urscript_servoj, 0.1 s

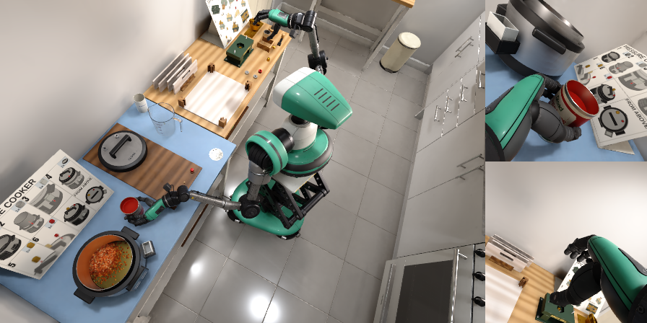R joints 105 42 -30 112 65 -95 33, 519 -147 1226, 47 18 -86, 81 31 50, 77, tips 15 1 124, 21 92 126, 4 93 125, -13 93 121, -27 93 108. L joints -8 18 61 115 -10 -48 119, 300 754 866, 78 56 -27, 58 -81 0, 70, tips 16 -8 125, 21 -95 127, 4 -91 125, -12 -91 121, -28 -106 101. Torso joints 140. Base. Camera -160 721 1986, 26 -39 -88, -66 -74 13
servoj([1.8361, 0.7416, -0.5213, 1.9565, 1.1388, -1.6555, 0.5737]) # right
rq_move(52) # right
set_thumb([0.015, 0.001, 0.124]) # right
set_index([0.021, 0.092, 0.126]) # right
set_middle([0.004, 0.093, 0.125]) # right
set_ring([-0.013, 0.093, 0.121]) # right
set_little([-0.027, 0.093, 0.108]) # right
servoj([-0.1350, 0.3084, 1.0624, 2.0102, -0.1751, -0.8317, 2.0689]) # left
rq_move(69) # left
set_thumb([0.016, -0.008, 0.125]) # left
set_index([0.021, -0.095, 0.127]) # left
set_middle([0.004, -0.091, 0.125]) # left
set_ring([-0.012, -0.091, 0.121]) # left
set_little([-0.028, -0.106, 0.101]) # left
set_torso([0.140])
set_base([0.000, 0.000, 0.0000])

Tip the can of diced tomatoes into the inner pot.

servoj([1.8353, 0.7431, -0.5199, 1.9572, 1.1398, -1.6554, 0.5734]) # right
rq_move(53) # right
set_index([0.021, 0.092, 0.125]) # right
set_ring([-0.013, 0.092, 0.122]) # right
set_little([-0.028, 0.094, 0.108]) # right
servoj([-0.1364, 0.3244, 1.0731, 2.0275, -0.1547, -0.8613, 2.0556]) # left
rq_move(109) # left
set_thumb([0.017, -0.029, 0.122]) # left
set_index([0.021, -0.091, 0.128]) # left
set_middle([0.004, -0.082, 0.125]) # left
set_little([-0.028, -0.107, 0.101]) # left
set_base([0.000, 0.000, -0.0001])
